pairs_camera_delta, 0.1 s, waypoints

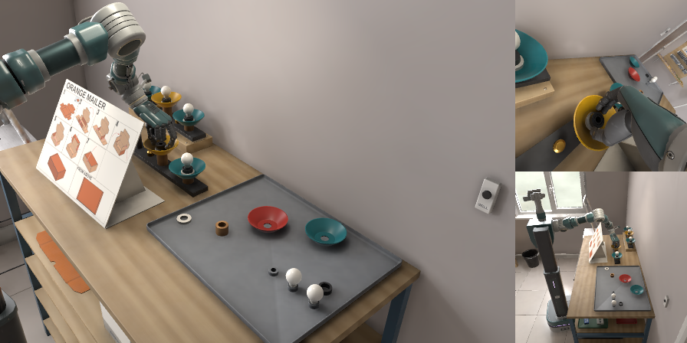R -300 -90 1467, -4 86 51, 94 19 -26, 34, tips 15 22 124, 23 71 126, 6 71 125, -10 40 67, -21 39 60. Base. Camera 787, 3 -86 -52

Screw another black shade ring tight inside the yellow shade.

position x=-2 y=+0 z=+0 rotation rx=+0.2 ry=+0.8 rz=+0.3 grip=-12 thumb thumb_x=+0 thumb_y=+5 thumb_z=+0 index index_x=+0 index_y=-6 index_z=+0 middle middle_x=+0 middle_y=-6 middle_z=+0 ring ring_x=+0 ring_y=+1 ring_z=+0 little little_x=-1 little_y=+0 little_z=+0 | base forward=+0 left=+0 turn_left=+0.0
